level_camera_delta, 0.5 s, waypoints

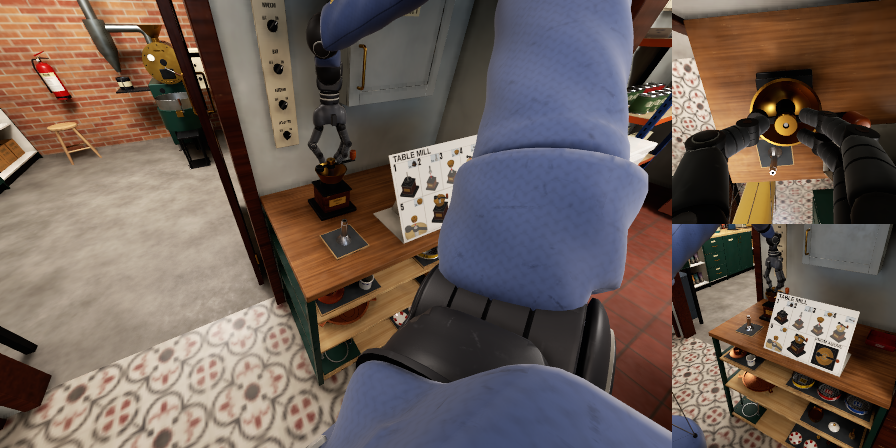R -22 355 791, -1 100 0, 95 1 32, 37, tips 0 -31 176, 15 29 178, -15 29 178. Base. Head -46 40. Camera 577, 0 65 76, 100 0 0

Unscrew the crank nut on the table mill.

R501500502499618501501t500500500i500500500m500500500 B500500500
